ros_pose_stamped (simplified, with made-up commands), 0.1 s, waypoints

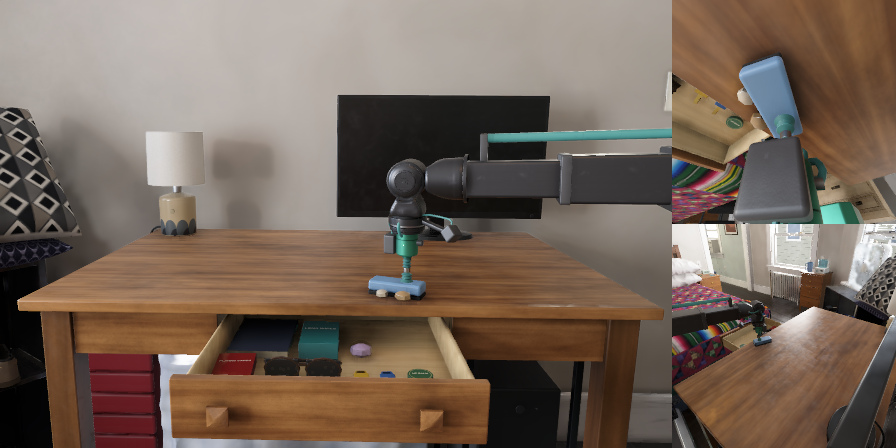R 164 730 123, 5 -1 -100, 95 -30 5, 0. Camera -784 695 395, 97 17 -17, 18 -98 1
pose: {position: {x: 0.1643, y: 0.7302, z: 0.1231}, orientation: {x: 0.806, y: 0.592, z: 0.015, w: 0.019}}
gripper: {position: 0.0000}

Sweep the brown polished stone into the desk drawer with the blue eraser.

pose: {position: {x: 0.1321, y: 0.7388, z: 0.1230}, orientation: {x: 0.805, y: 0.593, z: 0.000, w: 0.000}}
